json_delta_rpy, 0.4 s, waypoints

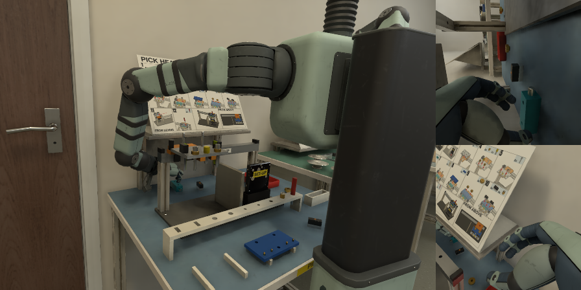R 481 -148 391, -28 50 -82, 87 50 0, 29, tips 12 18 105, 20 60 105, 5 61 105, -8 34 55. L 513 285 48, 64 -17 -75, 2 98 -20, 40, tips 12 -13 104, 20 -66 105, 5 -66 105, -9 -34 55. Base. Camera -414 470 401, 91 -37 -21, -37 -93 5

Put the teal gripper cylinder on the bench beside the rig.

{"right": {"position": {"x": 0.0, "y": -0.1, "z": 0.0}, "grip": 0.37, "thumb": {"thumb_x": 0.2, "thumb_y": -0.2, "thumb_z": -0.6}, "middle": {"middle_x": 0.0, "middle_y": -0.1, "middle_z": -0.1}, "ring": {"ring_x": 0.0, "ring_y": 0.0, "ring_z": 0.1}}, "left": {"position": {"x": 6.6, "y": -23.5, "z": -6.0}, "rotation": {"roll": 0.8, "pitch": -3.2, "yaw": -0.4}, "thumb": {"thumb_x": 0.1, "thumb_y": -0.4, "thumb_z": 0.0}, "index": {"index_x": 0.0, "index_y": 0.6, "index_z": 0.0}, "middle": {"middle_x": 0.4, "middle_y": 0.6, "middle_z": 0.0}, "ring": {"ring_x": 0.0, "ring_y": 0.0, "ring_z": -0.6}}, "base": {"forward": -0.2, "left": 0.0, "turn_left": 0.0}}
